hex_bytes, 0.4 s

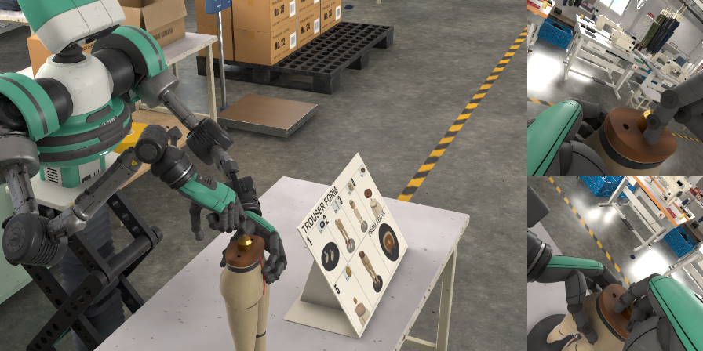R -107 720 1183, 1 100 0, 100 -1 -7, 39, tips 15 10 124, 15 83 125, 6 43 74, -10 40 66, -22 39 60. L -58 785 1167, -37 36 -86, -91 3 40, 69, tips 20 -3 124, 22 -87 125, 5 -87 125, -12 -87 121, -27 -84 109. Base. Camera 1103, -2 45 89, 100 3 0

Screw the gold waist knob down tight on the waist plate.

6F1A0C7F180080080098D800800800800800800800800800800800800800800800800800800800800800702800800800800800800800800800800800800800800800800800800
